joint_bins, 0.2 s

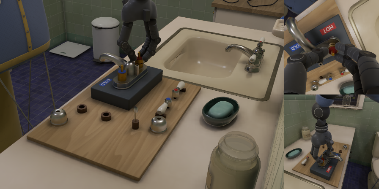R joints 117 8 -103 115 -71 20 137, 570 137 115, 0 0 -100, 50 87 0, 14, tips 0 -19 177, 15 18 177, -15 18 178. Torso joints 539. Camera 1051 -683 543, -42 74 -52, 86 51 3

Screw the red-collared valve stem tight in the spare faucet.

134 128 123 128 135 131 93 20 128 128 128 128 129 129 128 128 128 130
